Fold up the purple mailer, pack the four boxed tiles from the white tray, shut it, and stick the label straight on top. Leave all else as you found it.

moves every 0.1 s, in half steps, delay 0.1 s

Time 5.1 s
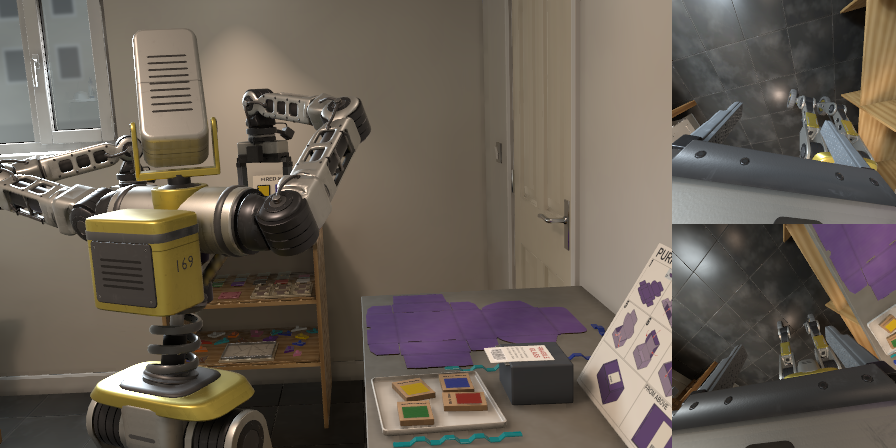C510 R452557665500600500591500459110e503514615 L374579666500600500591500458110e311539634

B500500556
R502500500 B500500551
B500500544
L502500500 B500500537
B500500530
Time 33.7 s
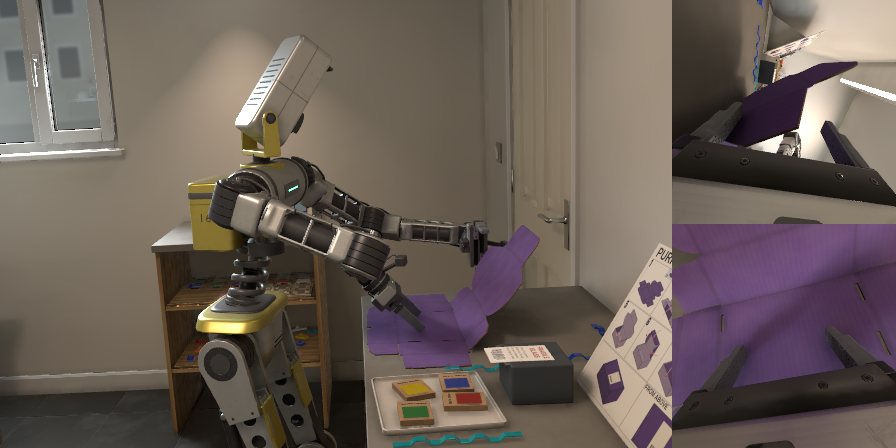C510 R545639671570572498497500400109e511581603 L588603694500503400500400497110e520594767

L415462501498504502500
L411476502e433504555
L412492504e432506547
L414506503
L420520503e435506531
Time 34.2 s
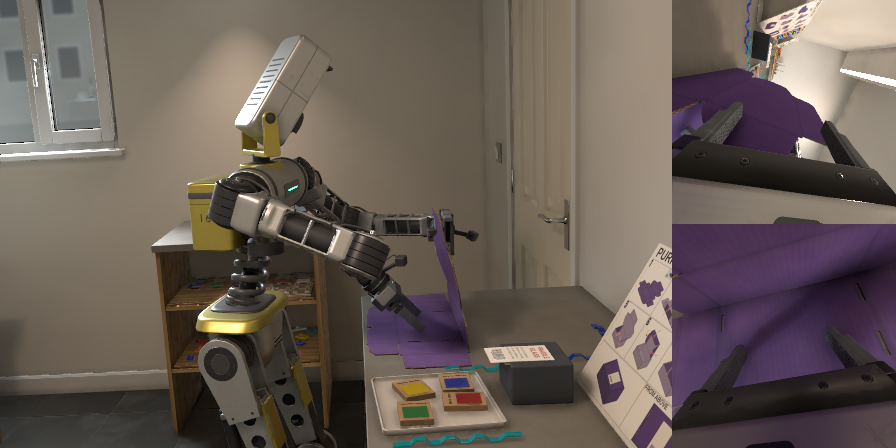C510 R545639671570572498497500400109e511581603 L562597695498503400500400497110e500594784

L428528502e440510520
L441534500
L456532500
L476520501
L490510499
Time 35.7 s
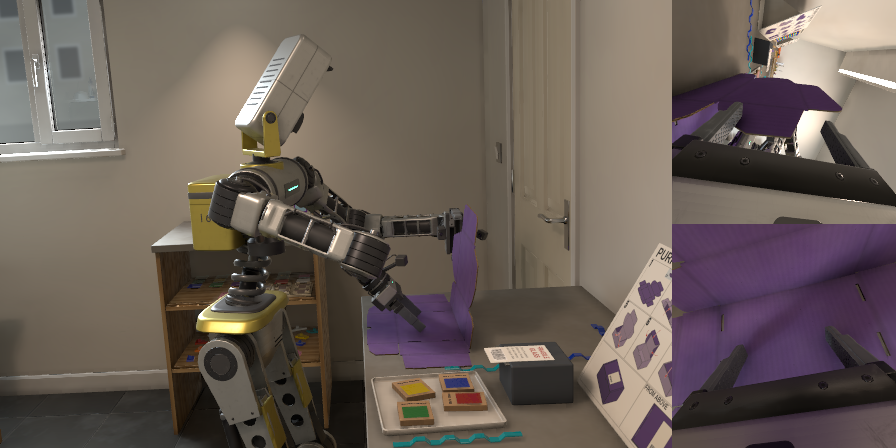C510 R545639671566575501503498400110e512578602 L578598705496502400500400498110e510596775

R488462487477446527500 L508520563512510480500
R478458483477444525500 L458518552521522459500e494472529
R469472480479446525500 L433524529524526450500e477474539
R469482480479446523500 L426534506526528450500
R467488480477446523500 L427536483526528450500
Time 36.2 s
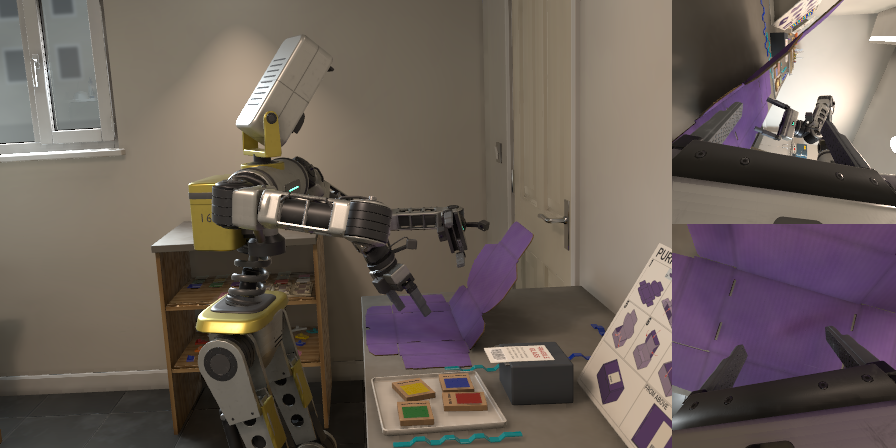C510 R539631667544589512553485416110e513559592 L569604715482522404466407485110e508591781

R465490480477448523500 L433536469526528450460
R461492483479448523500 L442540455526528452460
R460494485479448523500 L452542446526528452460
R460496487477448523500 L471542437524528450468
R458500487477448523500 L489542431524528450500
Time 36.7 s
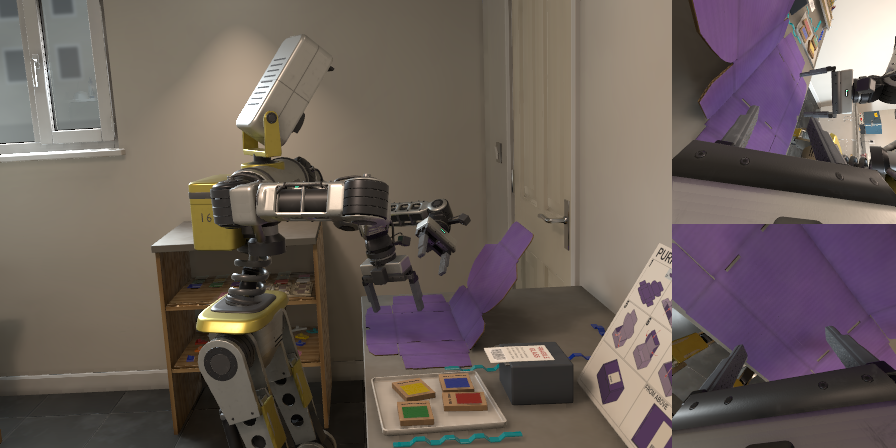C510 R530628663521597509586486450110e512551590 L556614704477551417427434480054e504590784

R458516487481452521500 L498540426524526450500
R462532487484460518500 L502540423526526450500
R476544489489478511500e508514515 L502540425526526450500
R494544497496492503500 L502542427524526452500e540514448
R502530500 L503552431522524457500e533522447
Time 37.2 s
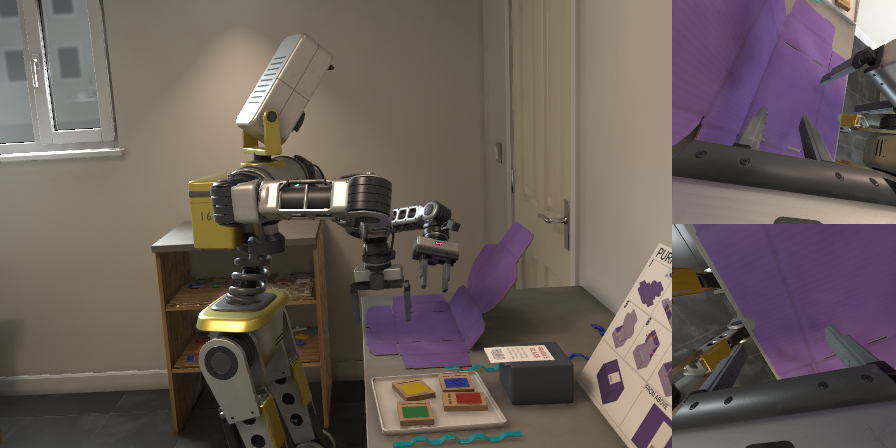C510 R521636660505600499598494483110e514552595 L555626682490579439402483494045e515594771

L502562437519520463500
L502556457511512478500
L499554478
L499548490
L499540492
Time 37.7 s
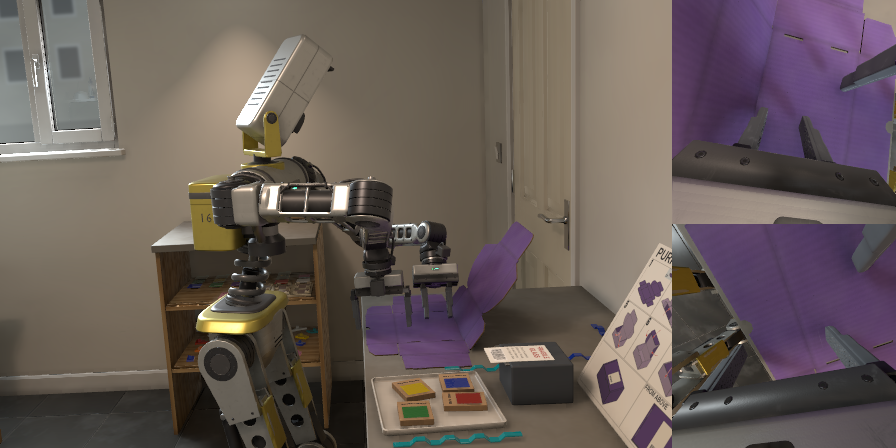C510 R522637660506600499598494483110e514553595 L555639672498585447400500503045e518600762

L499530494500500500500
L499532496
hold
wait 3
R506502497
R508502497
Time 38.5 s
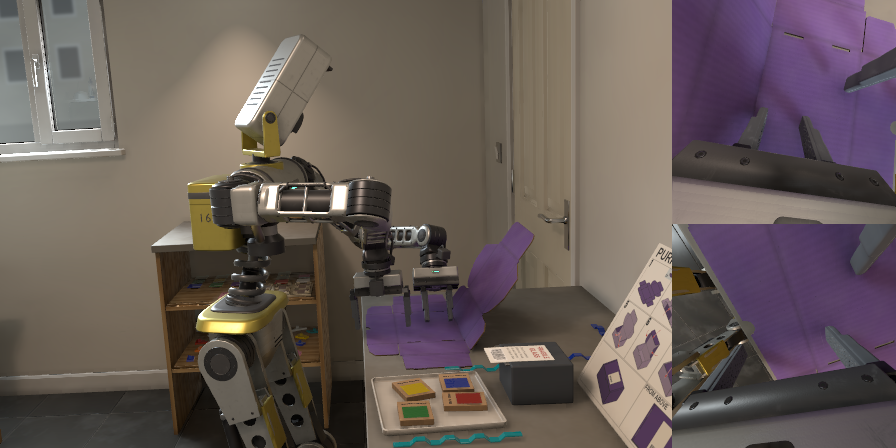C510 R521637660506600499598494483110e514553595 L556639672498584446400500504045e518600761

hold
hold
hold
R506508497 L498532498
R508514497 L498532500
R509516495500498502500
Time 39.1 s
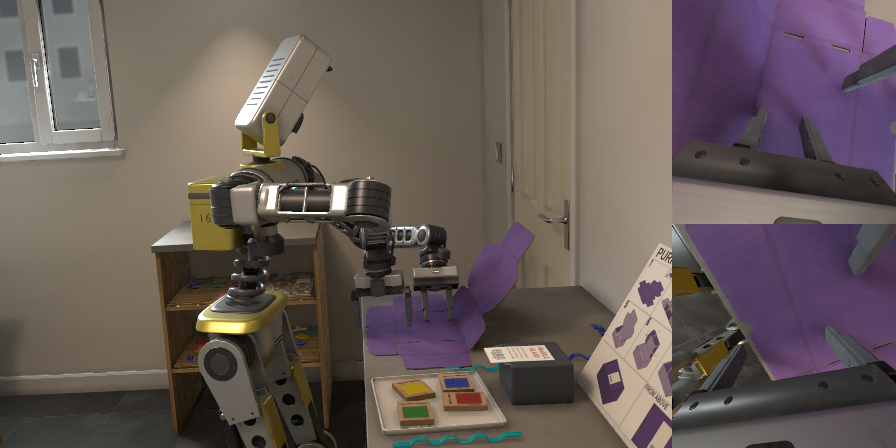C510 R522638660506600499598494483110e514553595 L556639672498584446400500504045e518600762

R509514495
R510510497
R514506498
R516502500
R518502500
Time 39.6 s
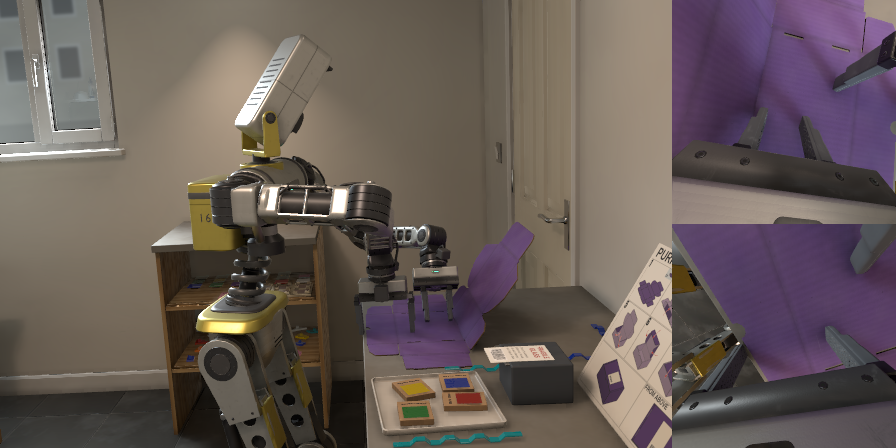C510 R524641659505600499599495484110e514555595 L556639672498584446400500504045e517600762

R514498500
R514494500501500496500
R514492498507500495500
R514492498515502494500e488490469
R512492498521502493500
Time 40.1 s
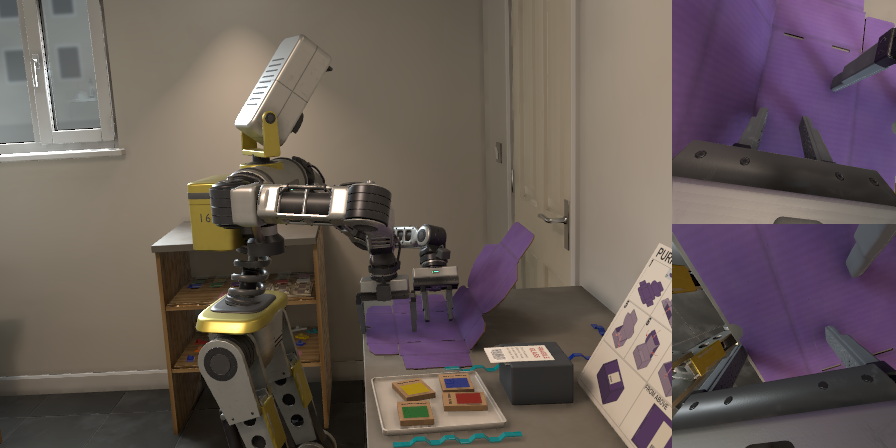C510 R524640659505600501599496485110e514555593 L556639672499584446400500503045e517601762

R512494500524500495500
R512494500523500493500
R512492500523500489500
R512492500522498485500
R512490502522496481500
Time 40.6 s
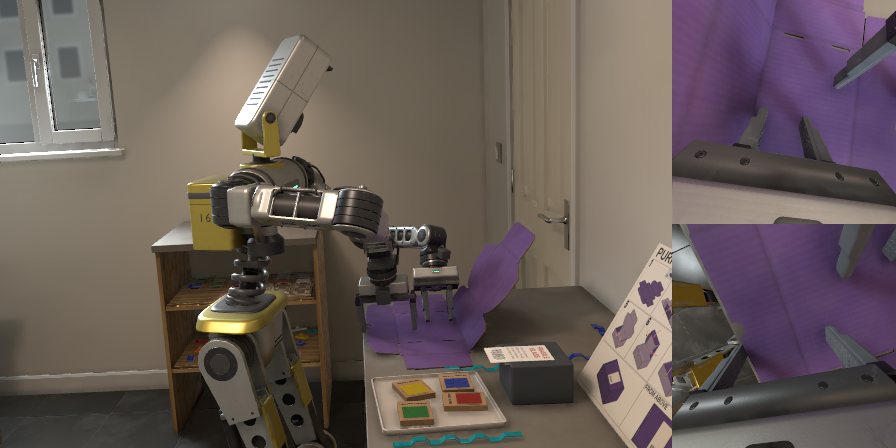C510 R525639659510597521599494485110e508556583 L556639672499584446400500503045e517600762

R512486502517492474500
R505486505512488470500
R503482506506488467500 L496532501
R501480506501488464500
R501480506499488464500
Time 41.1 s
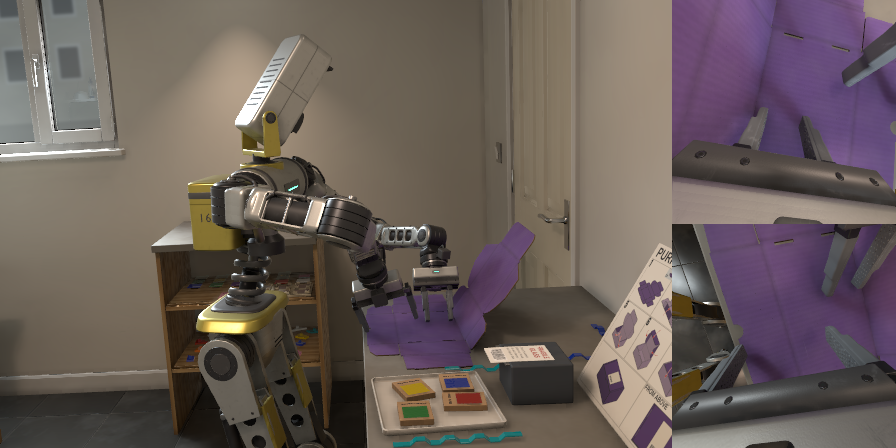C510 R526635660530589535595471492110e502559574 L556639672499584446400500503045e517600762

R501480504497490464500
R504480501498494468500
R506478499501498476500
R512478498500500488500
R518480500
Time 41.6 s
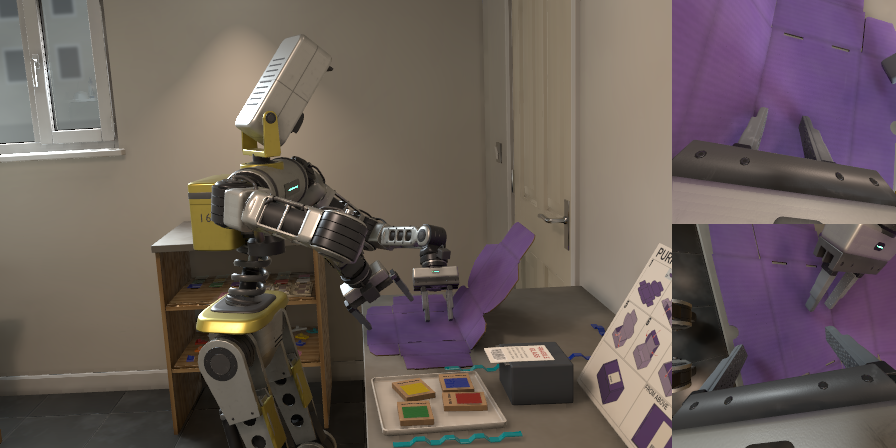C510 R526629661553577537583444498110e499564572 L556639672499584446400500503045e517600762

R524478499500500500500
R530476498e506466501
R538474497
R544476500
R548482500
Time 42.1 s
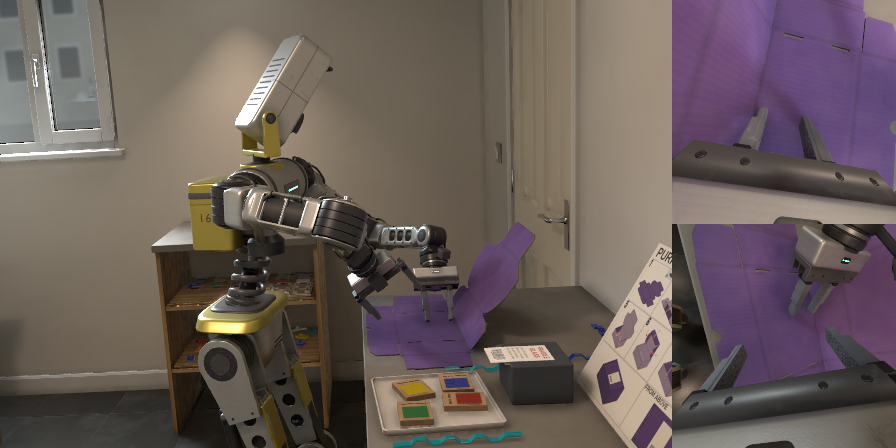C510 R532622661554576536582442498110e500558572 L556639672499584446400500503045e517601762

R552490497
R554502497
R552510497
R544518498
R536522497
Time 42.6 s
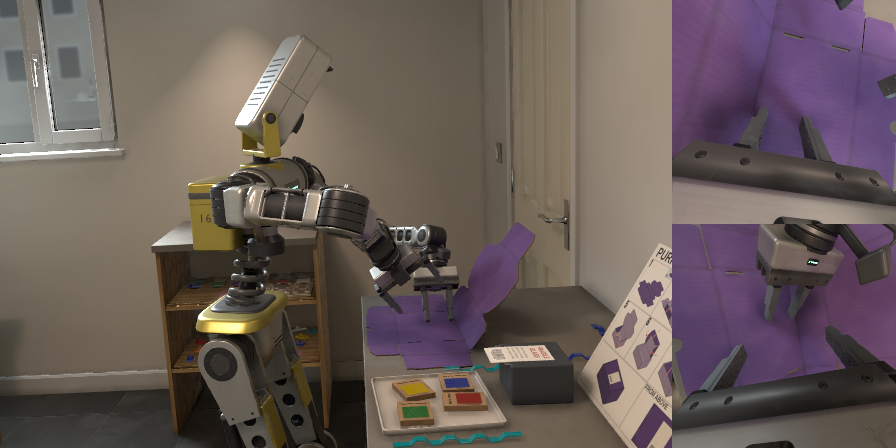C510 R547620660554576537582443498110e503554574 L556639672499584446400500503045e517601762

R522516499
hold
R502502500
hold
hold
hold
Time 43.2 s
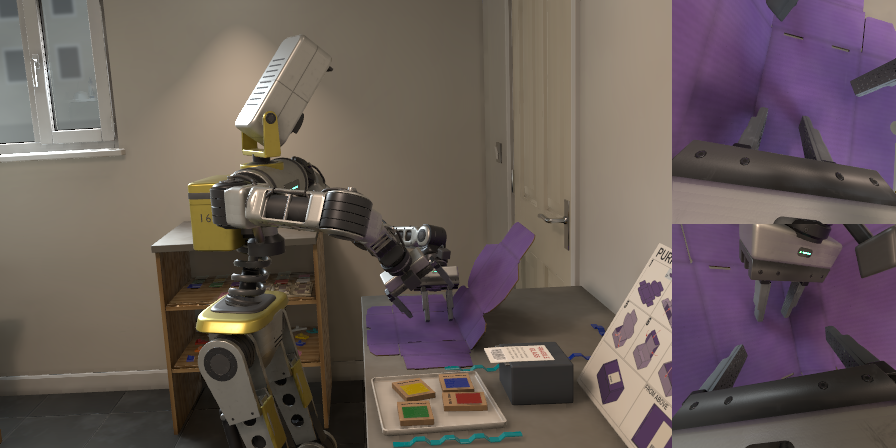C510 R550623660554576537582443498110e503555575 L556639672499584446400500503045e517601762

hold
R502504500
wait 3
R478466499
R452434500e485454482
R429436499e484456484
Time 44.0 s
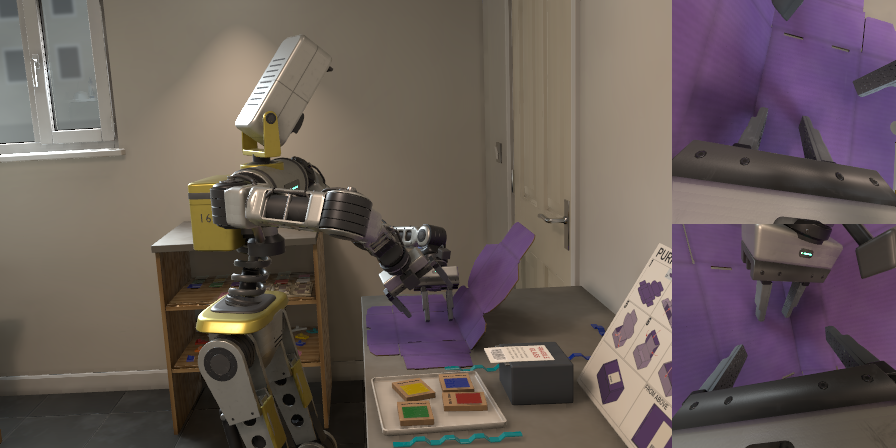C510 R546618660554576537582442498110e502551573 L556639672499584446400500503045e517601762

R417460501
R407490500
R411510502
R446512501
R482506500
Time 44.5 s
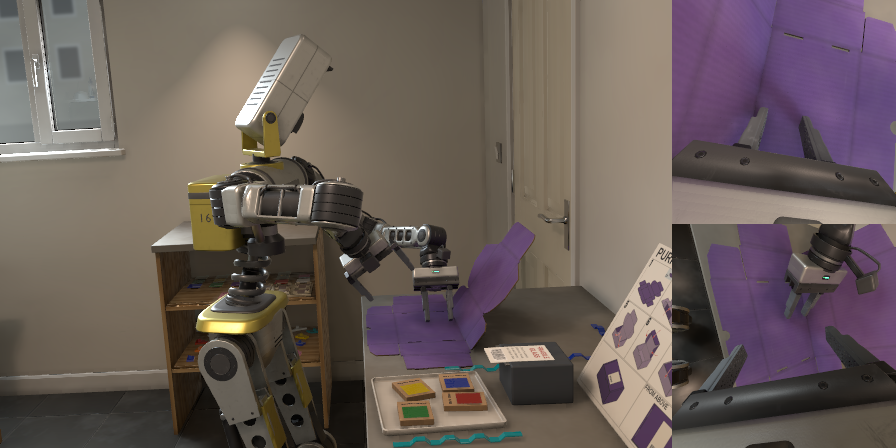C510 R525611661554576537582442498110e500551571 L556639672499584446400500503045e517600762

hold
hold
R506524497488508520500 L496532503
R508544497479516537500
R506552497476520546500
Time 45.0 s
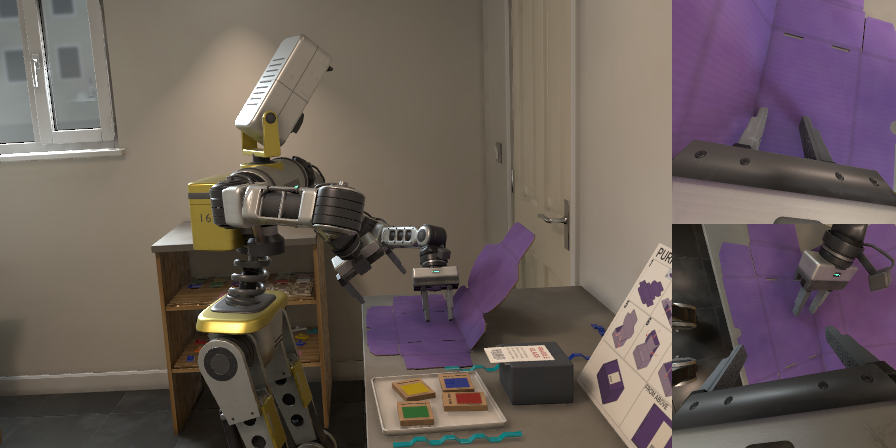C510 R523615660548582530587450498110e504550576 L556639672499584446400500503045e517600762

R501552496476520546500
R501552494476520546500e534498556
R499554494476520546500e532506556
R497564494480516535500
R495572495487510524500
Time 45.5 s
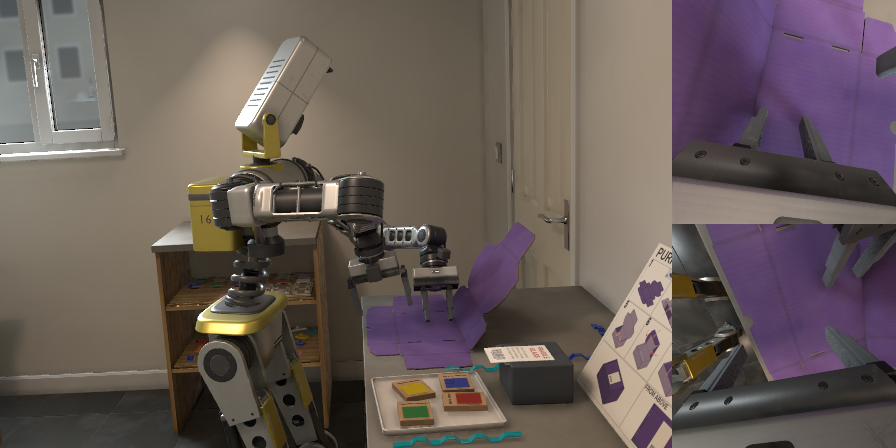C510 R523629659513599504598487487110e513552591 L556639672498584445400500503045e517600762

R499558496494504513500
R506530499499502504500
R508518499
R508516499
R510510499
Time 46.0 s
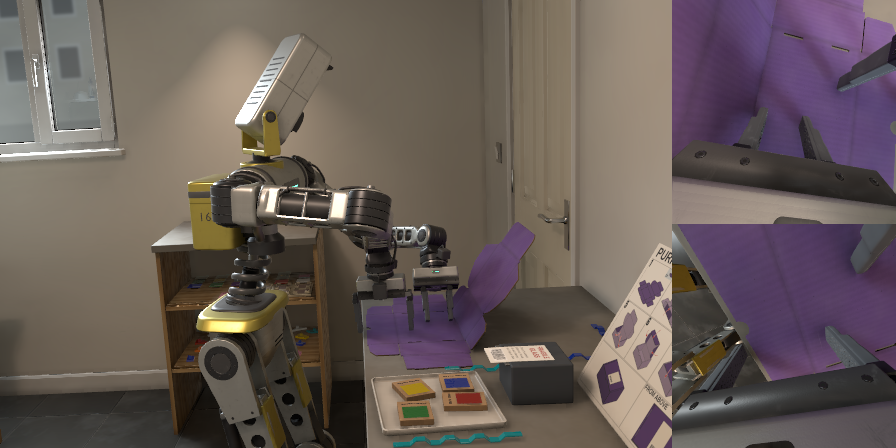C510 R523640659505600499599494485110e513557593 L556639672499584445400500503045e517600762

R514504500
R520504499
R526502499
R526498499 L494534503
R514494498501502496500
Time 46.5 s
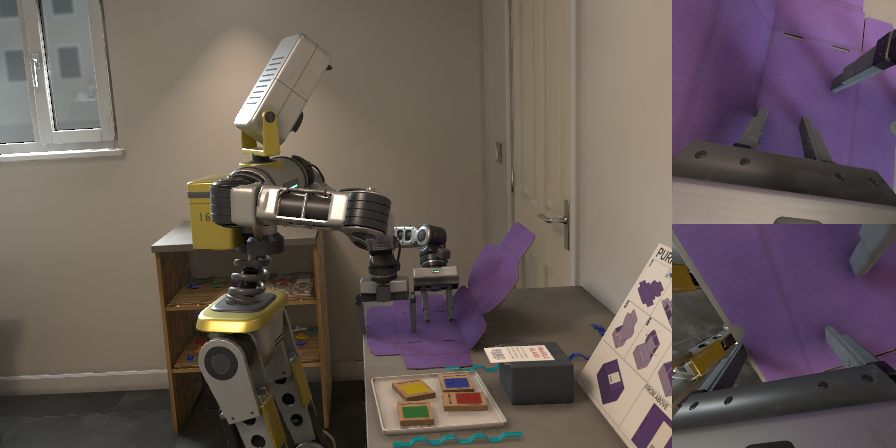C510 R525641659504600499599496485110e513558593 L556639672499584445400501503045e517600762

R514492498507502495500
R514492498515500494500
R514492498521500493500
R514492498523502493500
R514494500523502491500
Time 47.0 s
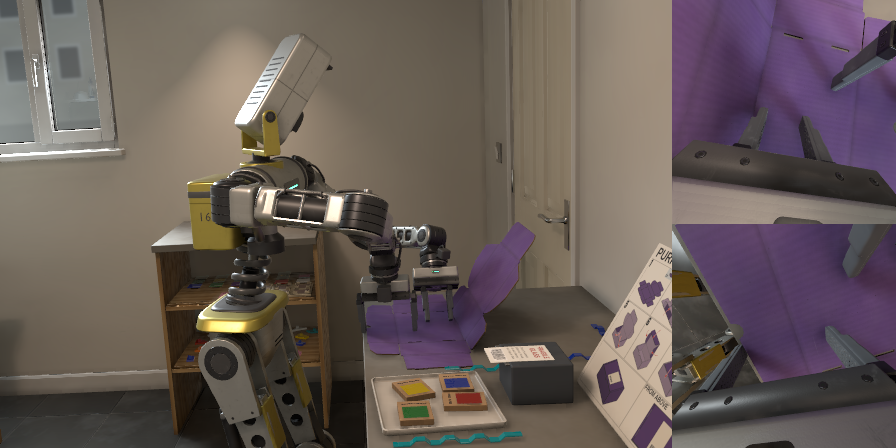C510 R525639659505599509599496486110e511558588 L556639672499584445400501503045e517600762

R516494500523500489500
R516490500522498483500
R516488502521496479500
R514486502517492474500e475502465
R515482504512490468500e480502474
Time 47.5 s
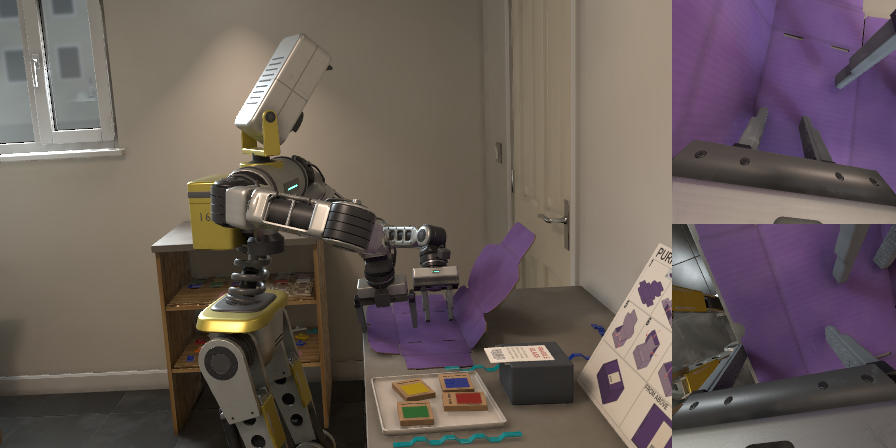C510 R525638659514595529599489487110e504561577 L556639672499584445400501503045e517600762

R515478504505490463500
R513476504501488460500
R513476504501490460500
R513474504501492462500 L494534503
R516472502499496466500
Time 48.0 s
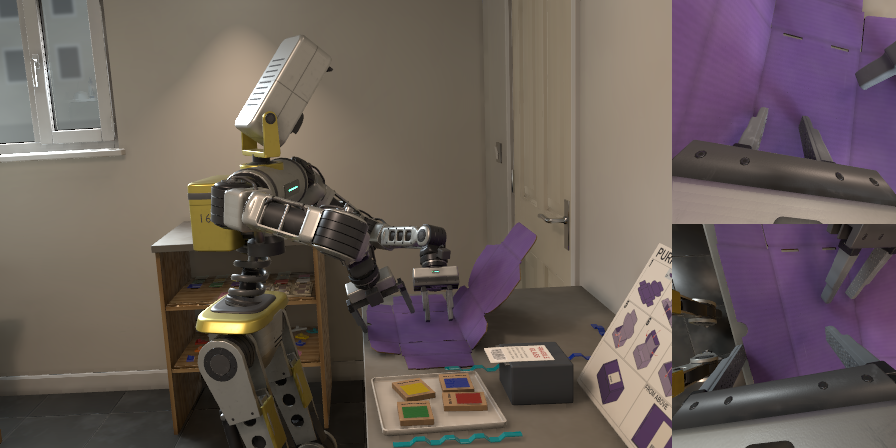C510 R525633660538585536592460497110e500564572 L556639672499584445400501503045e517601762

R518474500500500470500
R524474499501502480500
R532474498
R538470499
R542468498
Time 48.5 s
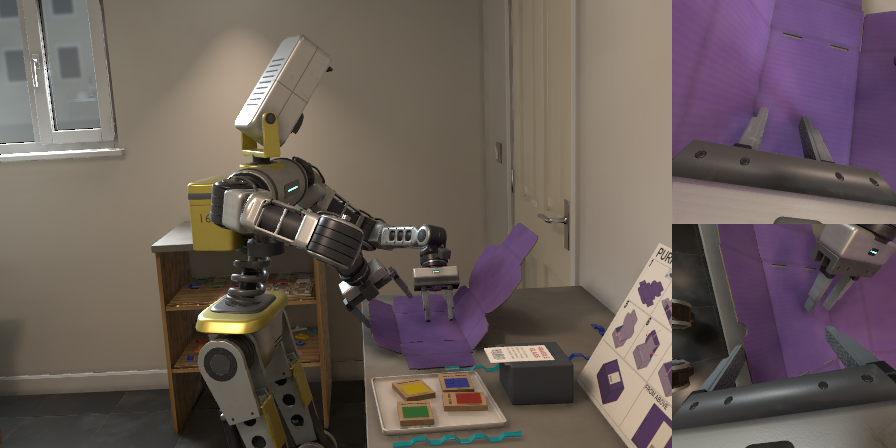C510 R526627661552577537583444499110e498566571 L556639672499584445400501503044e517601762

R548470498
R552472497e508464503
R556478497e509468507
R560486496
R562498496
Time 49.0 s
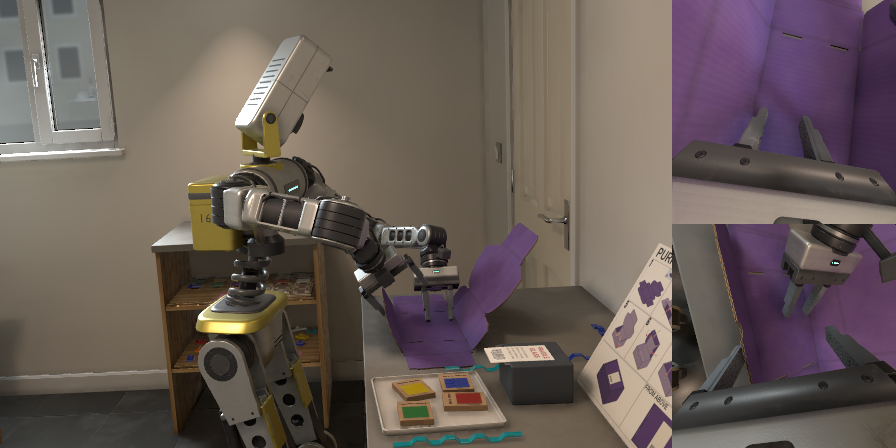C510 R536620661553576537582443499110e500558572 L556639672499584445400501503044e517601762

R560508496
R552516497
R544520498
R528514498
R514506498
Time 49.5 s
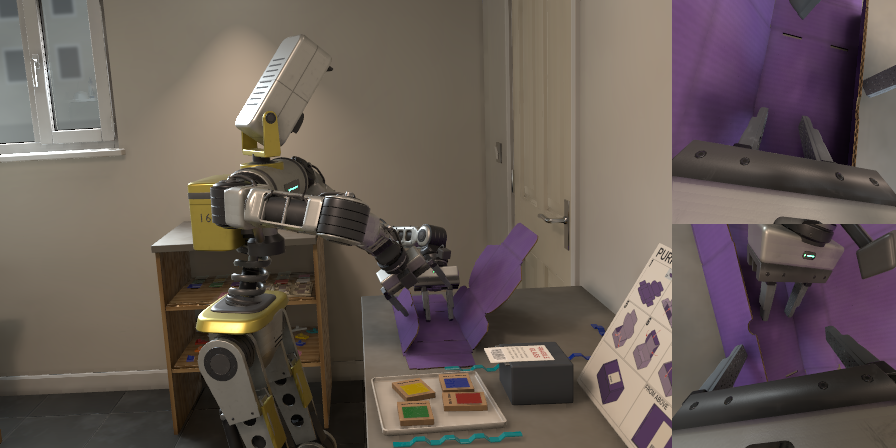C510 R549623660553576537582443499110e502557574 L556639672499584445400501503044e517600762

hold
hold
R488488498
R465476497
R441480498
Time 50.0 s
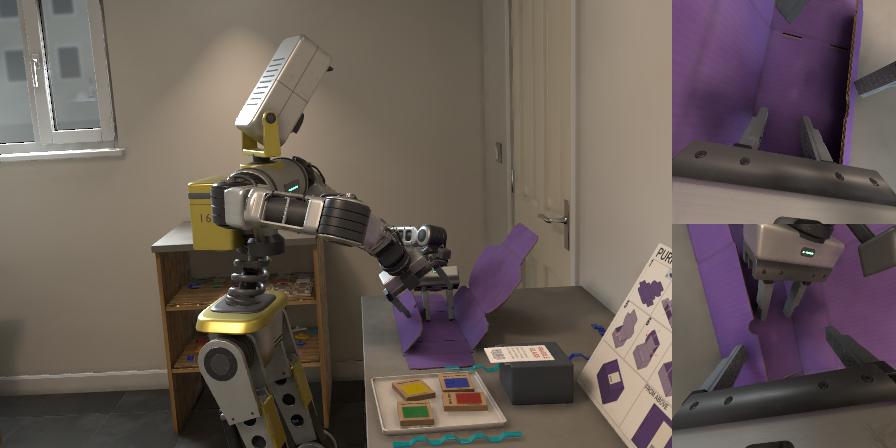C510 R548622660553576537582443499110e502557574 L556639672499584445400501503044e517600762

R431490497500504502500
R436500488506522513500e489514489
R449504479511542525500e493512493
R454504472514554530500e493516495
R456504470514556532500e491516491
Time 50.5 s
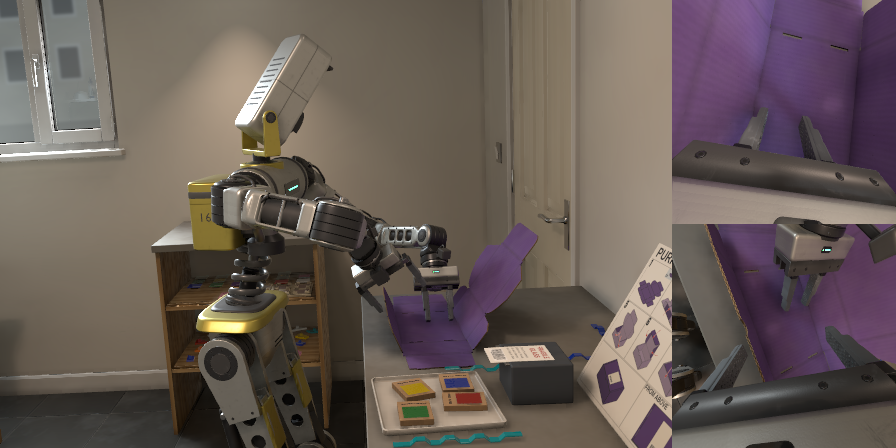C510 R532619658552579531585451483110e499559570 L556639672499584445400501503044e517600762

R456504472514554532500e491512491
R456506472514554532460e489510489
R459506467515554534460
R464506460515554534460
R476508455514554532460
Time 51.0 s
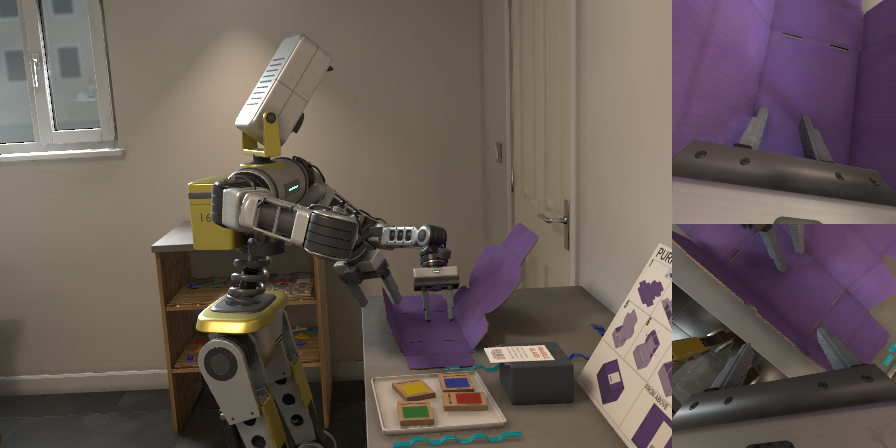C510 R519620650539590519574481436074e495563567 L556639672499584445400501503044e517600762

R485508450514554532460
R491508447514554532465
R495510446514554532500
R497512446514554532500
R501516449514552528500
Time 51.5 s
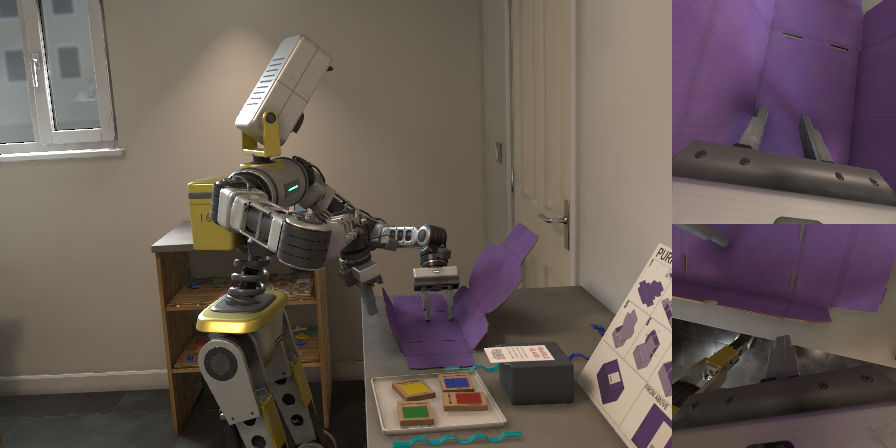C510 R515622636519597517534510406000e483564558 L556639672499584445400501503044e517600762

R510536456515540506500
R518556465514528482500
R519560477510514470500
R519548491508506471500
R512528498504502481500e481508494
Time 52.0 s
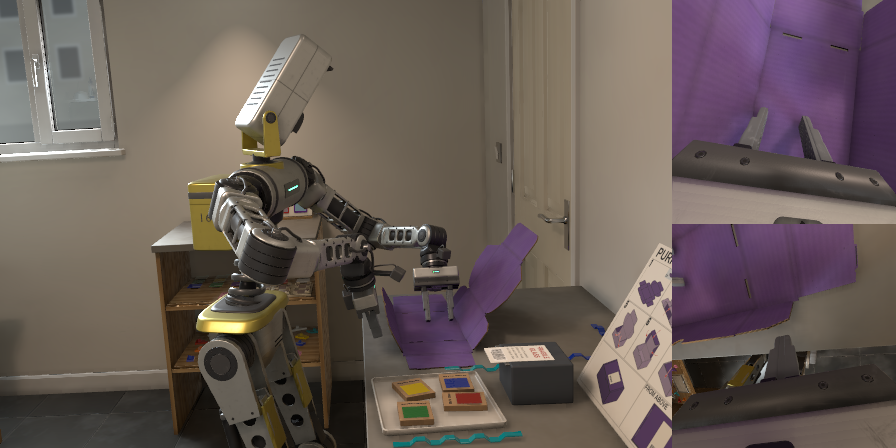C510 R517632626526594523503524403000e467568552 L556639672499584445400501503044e517600762

hold
R504500499500500498500
hold
hold
R534494501 L492532503
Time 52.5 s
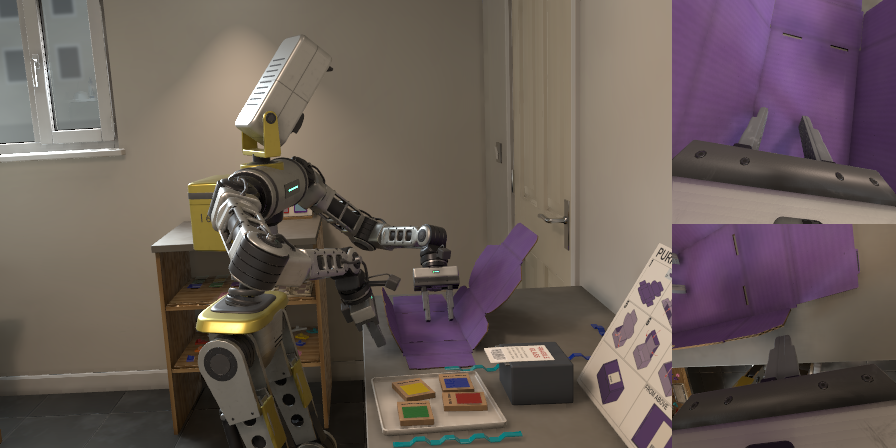C510 R518636625534591525504525403000e465569551 L556639672499584445400501503044e517601762

R567488503 L493532505
R580484510
R572486523
R562490542
R544490561
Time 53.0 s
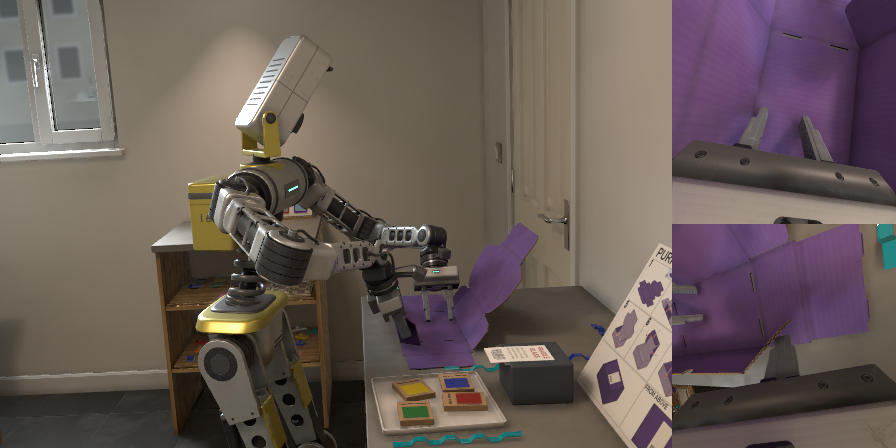C510 R534632629534591525504525403000e475569555 L556639672499584445400501503044e517601762

R521494570e564508542
R506498564
R516500502497500496500
R536502435495502495500
R554504404493502495500
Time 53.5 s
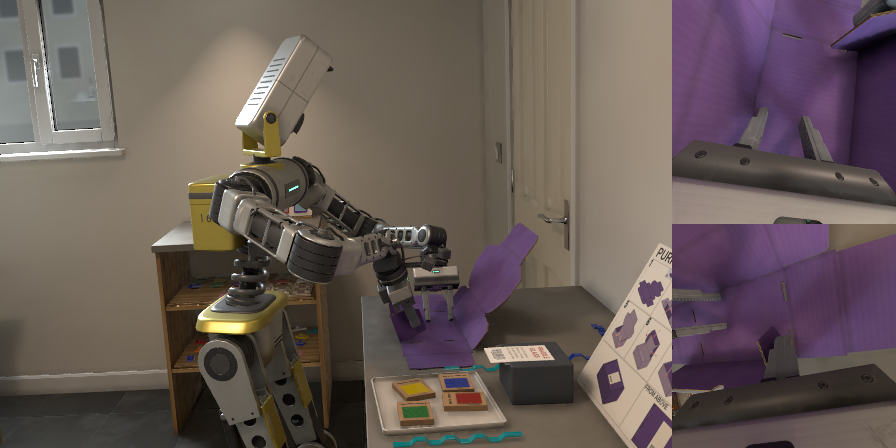C510 R541631635536591523504523403000e486570561 L556639672499583445400501503044e517601762

R569506410493502495500
R583506424491502493500
R593506437491502495500e522490511
R602506462496502497500e544494528
R609506486
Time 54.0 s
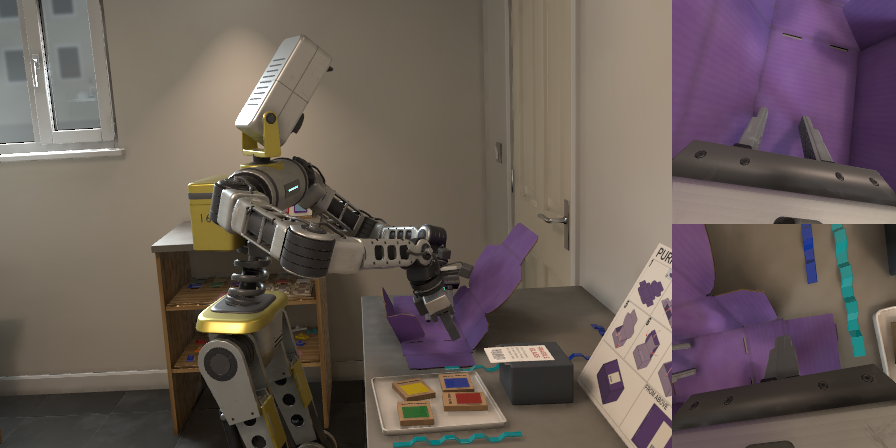C510 R561632617540590517503517401000e485568560 L556639672499583445400501503044e517601762

R609508504
R601506517
R561506534
R516504544
R474492532
